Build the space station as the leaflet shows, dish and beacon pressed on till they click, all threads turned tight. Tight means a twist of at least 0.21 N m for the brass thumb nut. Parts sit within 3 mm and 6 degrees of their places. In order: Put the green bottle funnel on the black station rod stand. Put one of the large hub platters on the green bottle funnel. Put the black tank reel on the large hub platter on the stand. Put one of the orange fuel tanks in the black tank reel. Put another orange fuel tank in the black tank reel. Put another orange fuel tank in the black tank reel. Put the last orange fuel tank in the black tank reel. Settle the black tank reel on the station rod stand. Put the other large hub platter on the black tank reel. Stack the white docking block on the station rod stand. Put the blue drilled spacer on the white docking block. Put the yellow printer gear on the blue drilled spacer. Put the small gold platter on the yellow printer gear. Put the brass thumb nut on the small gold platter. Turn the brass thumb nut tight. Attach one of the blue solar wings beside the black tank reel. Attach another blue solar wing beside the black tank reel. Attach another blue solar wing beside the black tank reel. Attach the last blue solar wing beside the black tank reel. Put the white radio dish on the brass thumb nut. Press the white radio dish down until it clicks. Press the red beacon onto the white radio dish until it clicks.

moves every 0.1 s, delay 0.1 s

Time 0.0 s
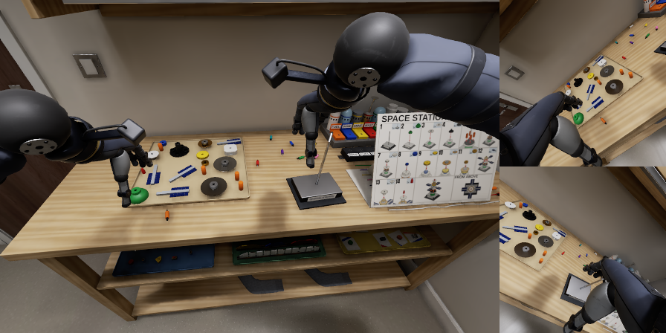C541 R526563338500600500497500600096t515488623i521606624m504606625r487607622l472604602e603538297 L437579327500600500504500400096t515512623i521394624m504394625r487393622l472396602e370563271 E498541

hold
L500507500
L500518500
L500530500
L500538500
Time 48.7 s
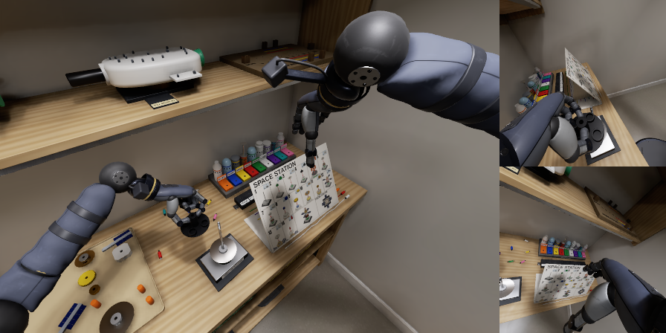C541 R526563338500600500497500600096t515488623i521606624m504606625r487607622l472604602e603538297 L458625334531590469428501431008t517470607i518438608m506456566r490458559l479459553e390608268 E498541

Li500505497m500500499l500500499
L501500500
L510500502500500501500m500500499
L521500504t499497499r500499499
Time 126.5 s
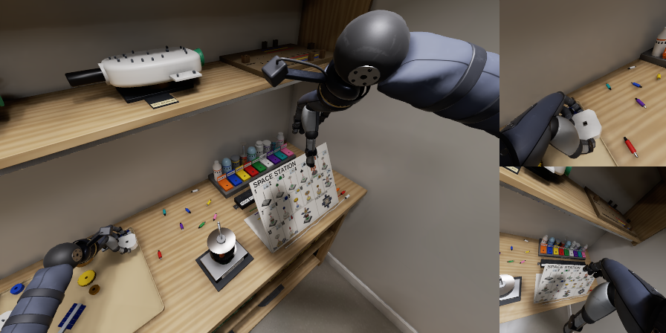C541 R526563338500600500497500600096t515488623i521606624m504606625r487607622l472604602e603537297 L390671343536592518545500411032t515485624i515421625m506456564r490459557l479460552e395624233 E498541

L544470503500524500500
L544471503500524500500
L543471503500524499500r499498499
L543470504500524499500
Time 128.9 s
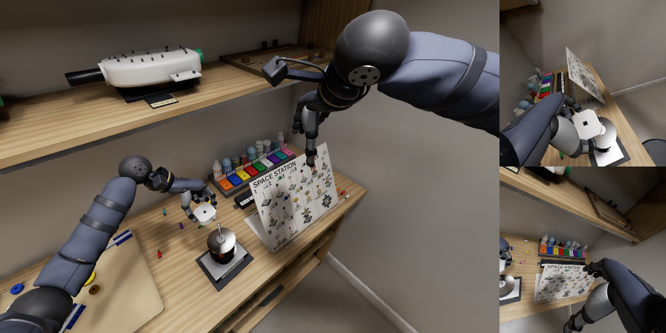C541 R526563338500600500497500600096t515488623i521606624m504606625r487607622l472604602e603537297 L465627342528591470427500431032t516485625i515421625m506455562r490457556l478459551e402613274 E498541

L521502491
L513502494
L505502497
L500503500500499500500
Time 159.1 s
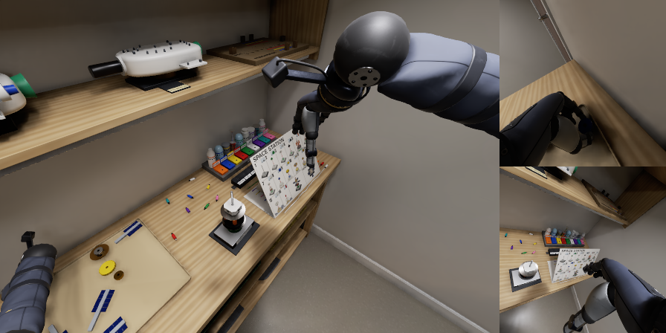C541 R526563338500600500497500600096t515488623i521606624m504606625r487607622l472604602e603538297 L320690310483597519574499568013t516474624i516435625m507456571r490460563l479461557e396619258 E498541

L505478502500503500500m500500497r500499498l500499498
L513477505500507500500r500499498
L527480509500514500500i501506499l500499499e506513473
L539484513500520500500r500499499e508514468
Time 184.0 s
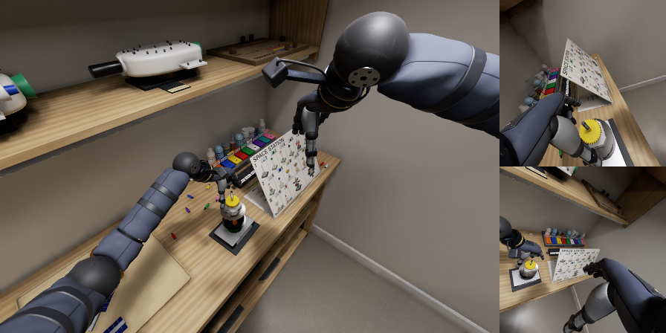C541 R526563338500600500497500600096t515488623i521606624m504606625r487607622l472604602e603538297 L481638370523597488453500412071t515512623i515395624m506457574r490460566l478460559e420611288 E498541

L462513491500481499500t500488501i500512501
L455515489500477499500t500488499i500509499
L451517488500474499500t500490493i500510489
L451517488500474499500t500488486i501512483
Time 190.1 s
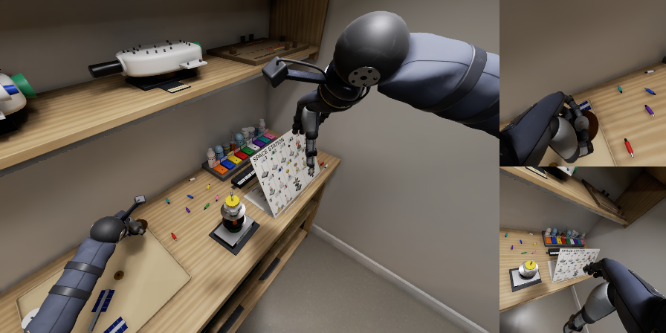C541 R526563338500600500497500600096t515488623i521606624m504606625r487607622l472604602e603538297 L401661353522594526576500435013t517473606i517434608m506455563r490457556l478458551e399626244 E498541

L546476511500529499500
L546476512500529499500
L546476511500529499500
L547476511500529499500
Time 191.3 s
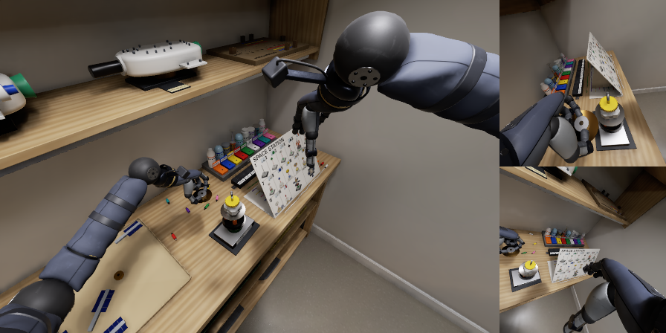C541 R526563338500600500497500600096t515488623i521606624m504606625r487607622l472604602e603538297 L460633364533594487465499406013t517473606i517434608m506455563r490457556l478458551e403611278 E498541

L523495504500508500500m500501502r500501501l501501501
L513497503500504500500m500501503r500501502l501501502
hold
L500500500
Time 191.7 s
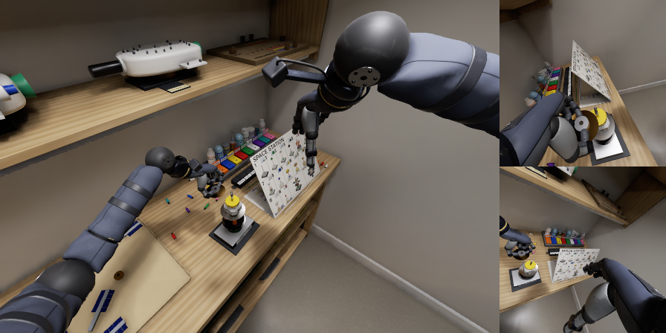C541 R526563338500600500497500600096t515488623i521606624m504606625r487607622l472604602e603538297 L470631366530594483452499412013t517473606i517434608m506456565r490458557l479459552e409608285 E498541

L499500499
hold
hold
hold
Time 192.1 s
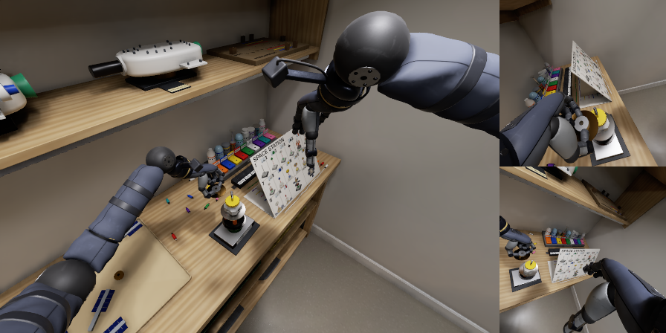C541 R526563338500600500497500600096t515488623i521606624m504606625r487607622l472604602e603538297 L470631366531594483452500412013t517473606i517434608m506456566r490458559l479459553e410609285 E498541

L508500502
L516500503501500499500
L522500504
L523500504501500500500
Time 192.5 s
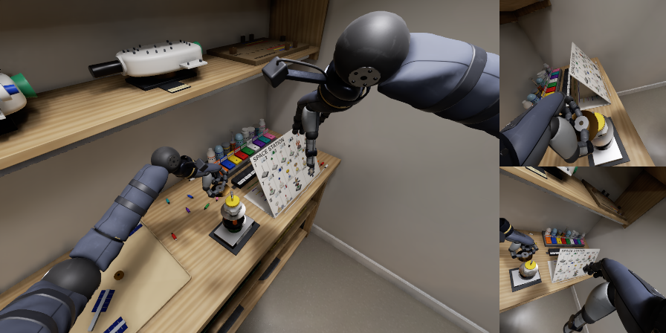C541 R526563338500600500497500600096t515488623i521606624m504606625r487607622l472604602e603538297 L474631367531594484453501412013t517473606i517434608m506456566r490458559l479459553e412609286 E498541

L520499504
L516500503501500500500
L509501502
hold
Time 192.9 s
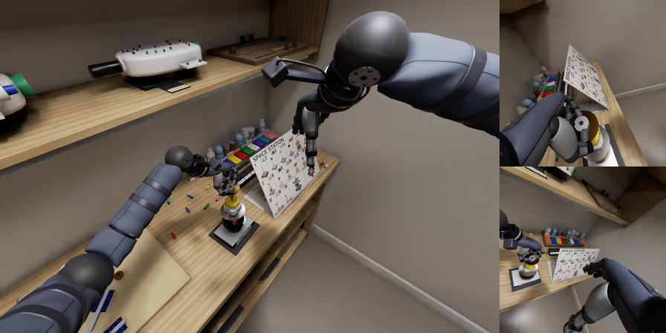C541 R526563338500600500497500600096t515488623i521606624m504606625r487607622l472604602e603538297 L482631369531594485452502412013t517473606i517434608m506456566r490458559l479459553e417609288 E498541

L499503500
L499505499
L500506499
L500505500
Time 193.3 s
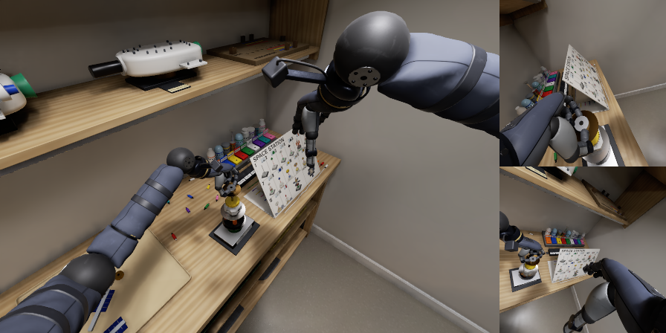C541 R526563338500600500497500600096t515488623i521606624m504606625r487607622l472604602e603538297 L482633369531594485452502412013t517473606i517434608m506456566r490458559l479459553e418609288 E498541

L500503500
hold
L500500500
hold
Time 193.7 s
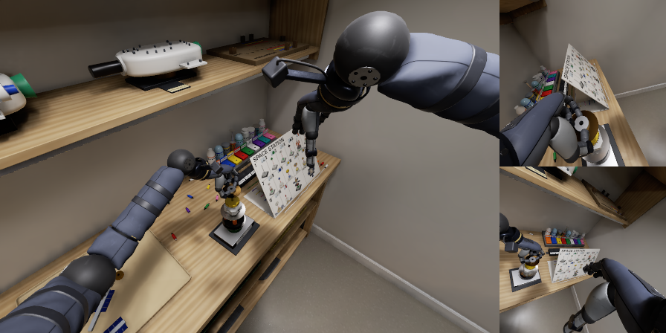C541 R526563338500600500497500600096t515488623i521606624m504606625r487607622l472604602e603538297 L482634369531594485452502412013t517473606i517434608m506456566r490458559l479459553e418610288 E498541

L500501500
L500505500
L500510500
L500514500
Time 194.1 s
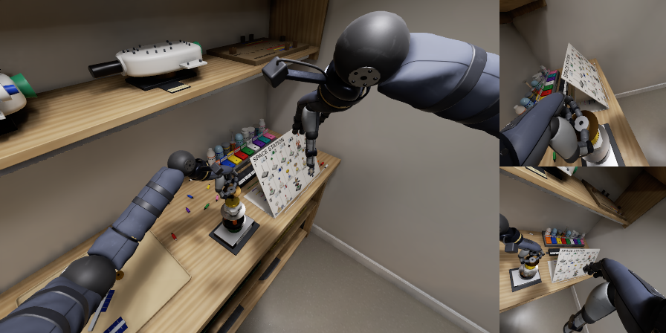C541 R526563338500600500497500600096t515488623i521606624m504606625r487607622l472604602e603538297 L482635369531594485452502412013t517473606i517434608m506456566r490458559l479459553e418610288 E498541

L500514500
L500511500
L500507500
L500504499m500500501r500500501
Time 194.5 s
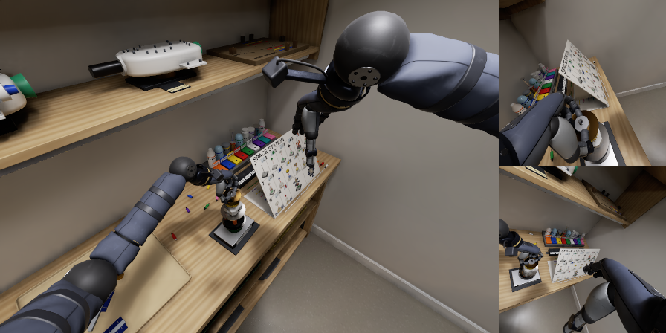C541 R526563338500600500497500600096t515488623i521606624m504606625r487607622l472604602e603538297 L482640369531594485452502412013t518473606i517434608m506456566r490458559l479459553e419612287 E498541

Lt500498499i501504498
L500504500t500497499i501505498m500500499r499500499l500500499
Li501506498m500500497r499499498
Lt500496499l500499498
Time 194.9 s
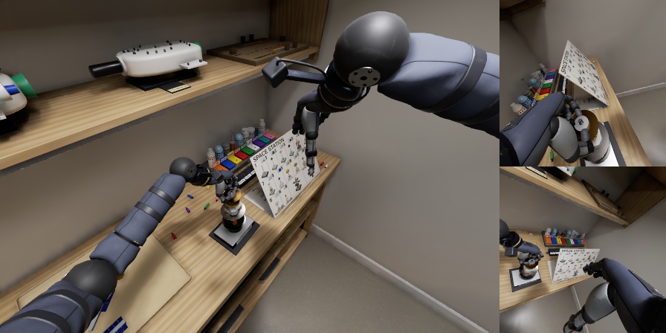C541 R526563338500600500497500600096t515488623i521606624m504606625r487607622l472604602e603538298 L482640369531594485452502412013t518473606i518434607m506456566r490458559l479459553e419612287 E498541

L500503500i501507498m500499498r500499498
L499502501
L499502500
L499502499
L500502498
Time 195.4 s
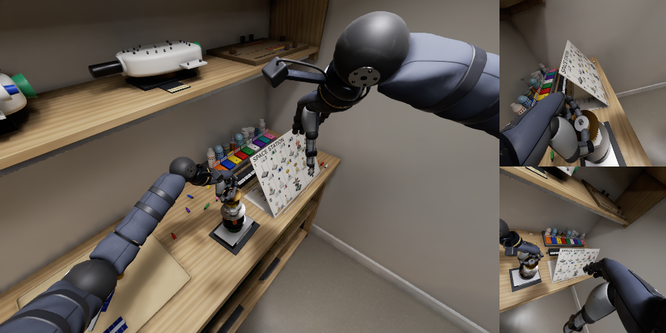C541 R526563338500600500497500600096t515488623i521606624m504606625r487607622l472604602e603538298 L482640369531594485452502412013t518473606i518434608m506455563r490457556l478458551e418612287 E498541

hold
L501502498
L502500499t500497499i501505498m500500499
L502499500t499499499i500503499m500500501
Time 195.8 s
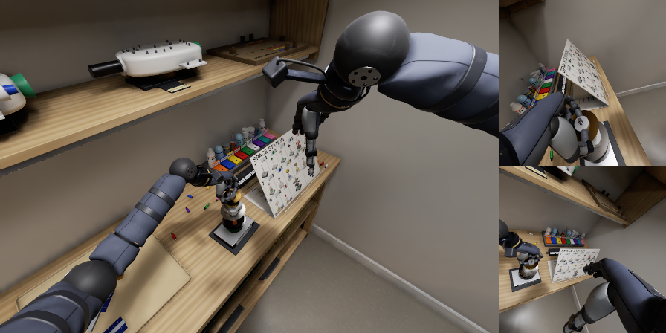C541 R526563338500600500497500600096t515488623i521606624m504606625r487607622l472604602e603538297 L482641369531594485452502412013t518473606i517434608m506455563r490457556l478458551e418612286 E498541

L502499501m500501502r500501501l500501501
L501499502r500501502l500501502
L499499502t500499499m500501502
Lt500498499i501504498
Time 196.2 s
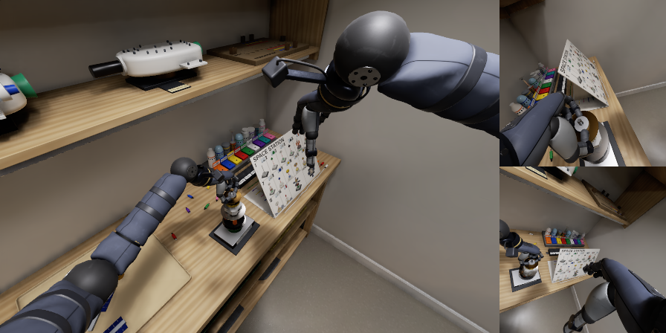C541 R526563338500600500497500600096t515488623i521606624m504606625r487607622l472604602e603538298 L483641369531594485452502412013t517473606i517434608m506456565r490458558l478459553e419612287 E498541

L498500501t500497499
L499501500t500498499
L500502499t500497498m500499499r500500499
Lt499499499i500503499
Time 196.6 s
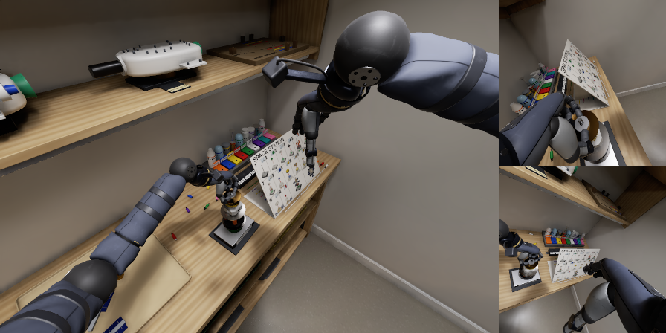C541 R526563338500600500497500600096t515488623i521606624m504606625r487607622l472604602e603538297 L482641369531594485452502412013t517473607i518434608m506456566r490458558l478459553e419612286 E498541

Lm500500501r500500501
Lt500499499r500500501
hold
hold
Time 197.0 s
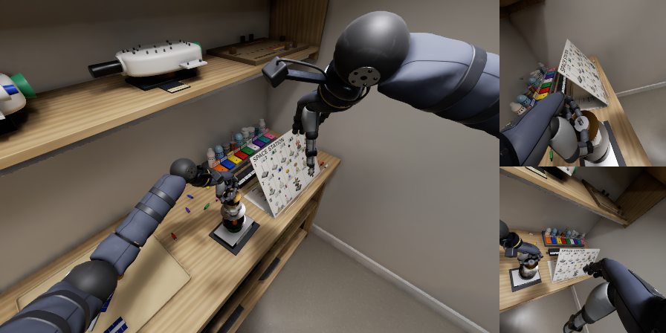C541 R526563338500600500497500600096t515488623i521606624m504606625r487607622l472604602e603538297 L482641369531594485452502412013t517473606i517434608m506456566r490458559l478459553e419612286 E498541

L500503500
L500506500
L501507500
L500506500i501502499
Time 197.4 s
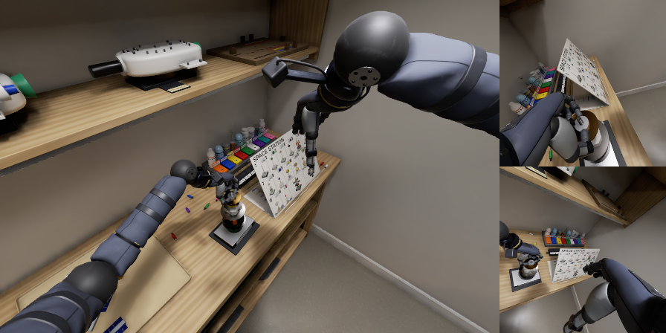C541 R526563338500600500497500600096t515488623i521606624m504606625r487607622l472604602e603538297 L482643369531594485452502412013t517473606i517434608m506456567r490458559l478459553e419612286 E498541

L500504500t500499500i500501500
Lt500501500i500499500
Lt499503500i499498500
Lt499504501i499497500
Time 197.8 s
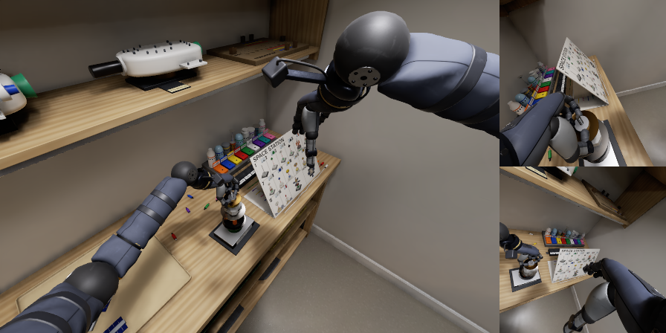C541 R526563338500600500497500600096t515488623i521606624m504606625r487607622l472604602e603538297 L482644369531594485452502412014t518474606i517433608m506456567r490458559l478459553e419613286 E498541

Lt499505501i499496500
Lt499507501i499493500m500500503r500501503l500500502
Lt498507500i499493499m500501505r500502503l500500503
Lt499506499i500494499m500500506r500502504l501501505
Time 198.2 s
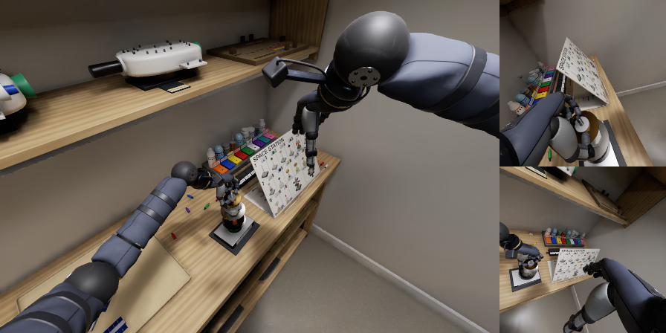C541 R526563338500600500497500600096t515488623i521606624m504606625r487607622l472604602e603538297 L482644369531594485452502412023t517480607i517427608m506456568r490459560l478459554e419613286 E498541

Li500496499m500500504r500501503l501502503
L500500499t500501500i500499500m500500503r500500504l501501503
L500493499t500497500i500503500m500500501r500499502
L500485500t500494499i500506499m500500498r500499499l500500499
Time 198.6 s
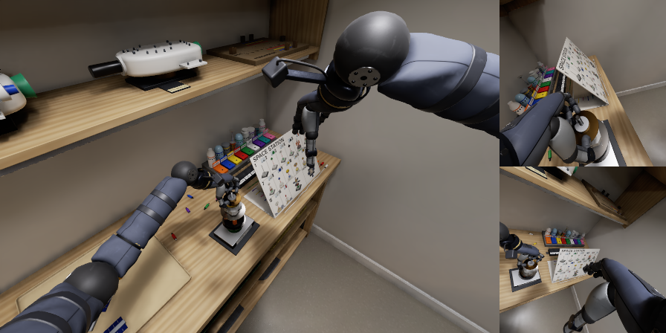C541 R526563338500600500497500600096t515488623i521606624m504606625r487607622l472604602e603538297 L482644369531594485452501412028t516483607i516423607m506457574r490460565l479461559e419613286 E498541

L500482501t501493499i501507499m500500497r500500497l501500497
L500484500t501494499i501506499m500500497r500500497
L500491500t500503500i500497501m500500502r500500502l500500502
L500497500m500500503r500500502l500500502
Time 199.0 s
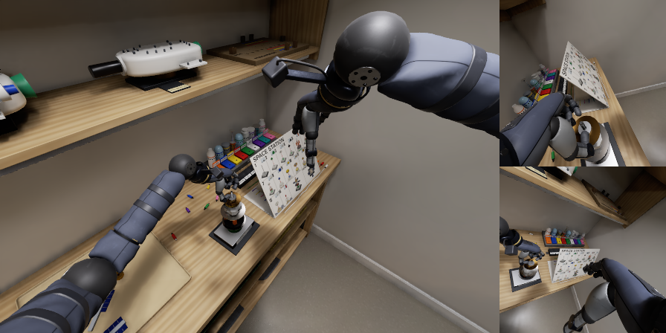C541 R526563338500600500497500600096t515488623i521606624m504606625r487607622l472604602e603538297 L482637369531594485452502412017t517476606i517431606m506456571r490460562l479461556e418611287 E498541

Lt499505501i499495501r500500502
Lr500500502l500500501
Li500500501
Lt501502504i500497506m500500504r500500501
Lt503509513i501487515m499496522
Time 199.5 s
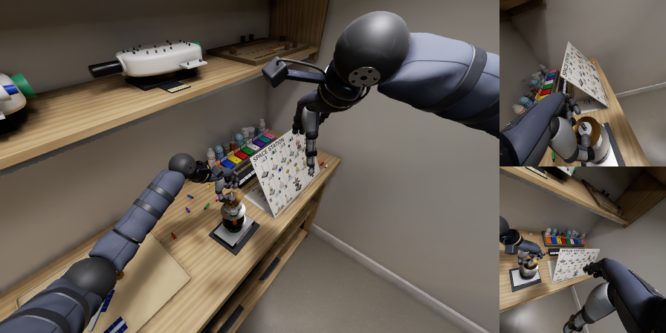C541 R526563338500600500497500600096t515488623i521606624m504606625r487607622l472604602e603538297 L482637369531594485452502412025t516481606i516425607m506456574r490460566l479461559e418611287 E498541

Lt500519516i503474515m498473543
Lt496526512i505473509m500448545
Lt498521505i505487503m501448528
Li504499501m502464508
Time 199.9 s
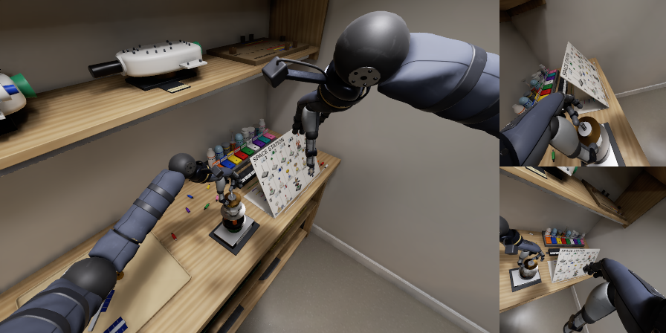C541 R526563338500600500497500600096t515488623i521606624m504606625r487607622l472604602e603538297 L482637369531594485452502412068t516499623i519399624m504433617r490460566l479461559e418611287 E498541

Lt501504499i503500500m501482500
Lt500502499
hold
hold
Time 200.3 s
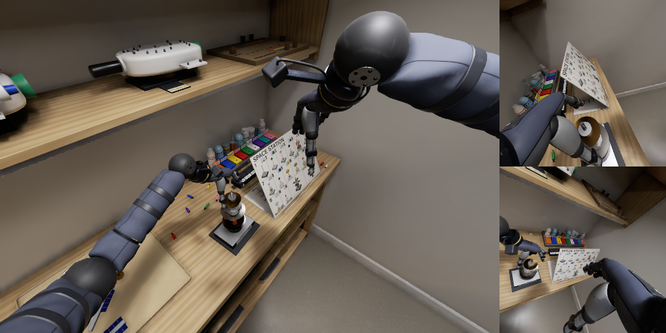C541 R526563338500600500497500600096t515488623i521606624m504606625r487607622l472604602e603538297 L482637369531594485452502412096t516511623i523398626m506395626r490460566l479461559e418611287 E498541

hold
hold
L490499505
L479498510
L472499512
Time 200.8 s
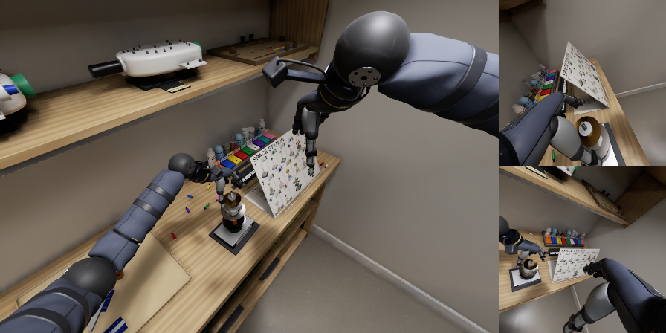C541 R526563338500600500497500600096t515488623i521606624m504606625r487607622l472604602e603538297 L482637369531594485452502412096t516512623i524397625m506394625r490460566l479461559e418610287 E498541

L470501510t499490502i500503500m500504500
L468505502501502502500t499482502i500511500m500512500
L465509494502504503500
L465512486502505503500t500488500m500511500
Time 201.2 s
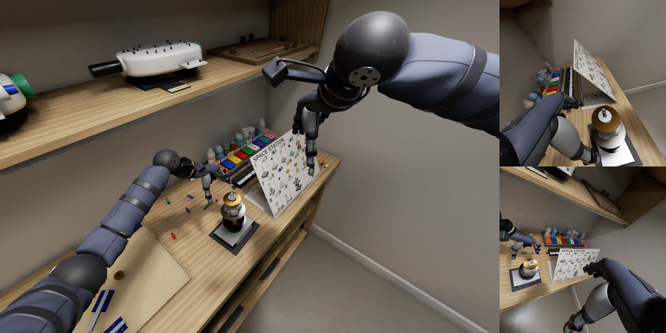C541 R526563338500600500497500600096t515488623i521606624m504606625r487607622l472604602e603538297 L468638373530594485451502413088t515504624i523402627m506399625r490460566l479461559e413608287 E498541

L465515481502506503500t500489500i500508499m500512500
L465517478502506504500t500487500i500512500m500512500
L465517478502506504500t500488500i500512500m500512500
L466517478502506503500t500497500i500512500m500512500
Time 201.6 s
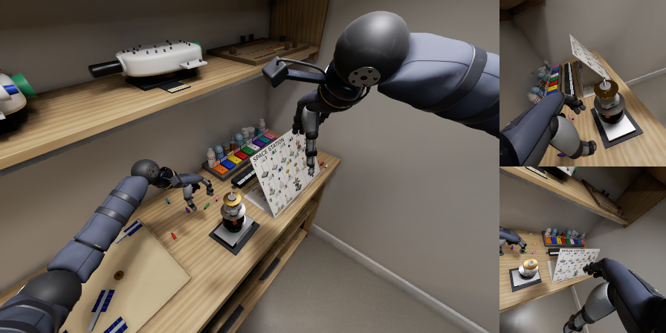C541 R526563338500600500497500600096t515488623i521606624m504606625r487607622l472604602e603538297 L455643367525596486445502416062t515490625i523412625m506412626r490460566l479461559e403610279 E498541

L466518478502506503500t500498500i500505500m500505500
L466517478502506503500t500498500i500505500m500505500
L466517478502506503500
L466517479502506503500t501497499i500503500m500504499r500500499
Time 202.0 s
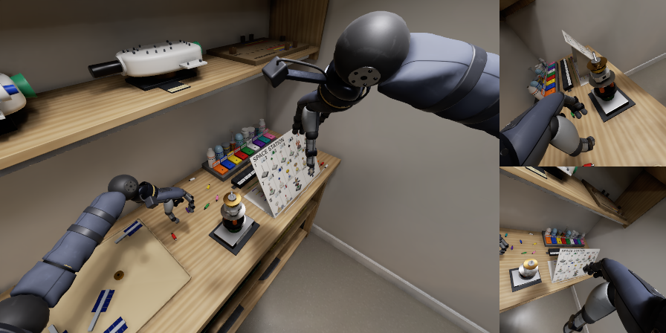C541 R526563338500600500497500600096t515488623i521606624m504606625r487607622l472604602e603538297 L437652356518598487437502422042t515482625i523425625m506424626r490460566l479461559e394611269 E498541

L465517479502506504500t500500499i501500500m500501500r499500500
L465517478502506504500t500500499i501500500
L466517478503506503500t500501500
L466518478503506503500t500500501
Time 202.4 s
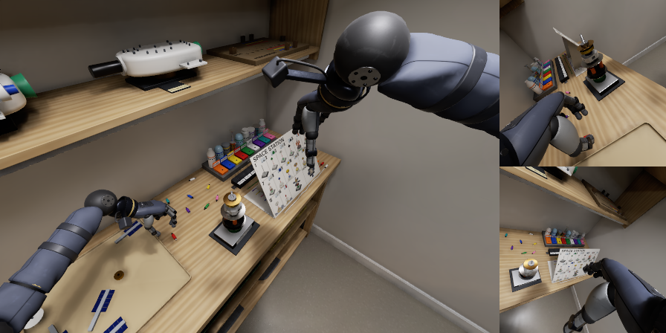C541 R526563338500600500497500600096t515488623i521606624m504606625r487607622l472604602e603538297 L422659347512599489430501428038t515480624i524427625m506427625r490460566l479461559e387610259 E498541

L465518478502506503500i499500500r501500500e486493481
L465517478502506503500
L465517478503506503500
L466517478503506503500
